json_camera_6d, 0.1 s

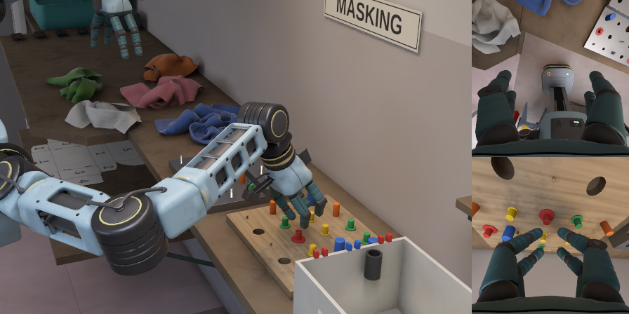R 126 102 1263, 37 73 58, -54 -34 77, 21, tips 18 -19 131, 19 18 131, -19 18 131, -19 -18 131. L -278 -256 1583, 0 92 40, 67 30 -68, 112, tips 19 66 131, 19 -66 131, -19 -66 131, -19 66 131. Base. Camera 667, 0 -92 -40
{"right": {"position": [0.126, 0.102, 1.263], "rotation": [-0.756, 0.597, -0.268, -0.541, -0.339, 0.770], "gripper": 0.021, "thumb": [0.018, -0.019, 0.131], "index": [0.019, 0.018, 0.131], "middle": [-0.019, 0.018, 0.131], "ring": [-0.019, -0.018, 0.131]}, "left": {"position": [-0.278, -0.256, 1.583], "rotation": [0.745, -0.266, 0.612, 0.667, 0.297, -0.683], "gripper": 0.112, "thumb": [0.019, 0.066, 0.131], "index": [0.019, -0.066, 0.131], "middle": [-0.019, -0.066, 0.131], "ring": [-0.019, 0.066, 0.131]}, "base": [0.000, 0.000, 0.000]}

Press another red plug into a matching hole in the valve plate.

{"right": {"position": [0.130, 0.110, 1.261], "rotation": [-0.763, 0.593, -0.259, -0.526, -0.337, 0.781], "gripper": 0.021, "thumb": [0.018, -0.019, 0.131], "index": [0.019, 0.018, 0.130], "middle": [-0.019, 0.018, 0.131], "ring": [-0.019, -0.018, 0.131]}, "left": {"position": [-0.278, -0.256, 1.583], "rotation": [0.745, -0.266, 0.612, 0.667, 0.296, -0.683], "gripper": 0.112, "thumb": [0.019, 0.066, 0.131], "index": [0.019, -0.066, 0.131], "middle": [-0.019, -0.066, 0.131], "ring": [-0.019, 0.066, 0.131]}, "base": [0.000, 0.000, 0.000]}
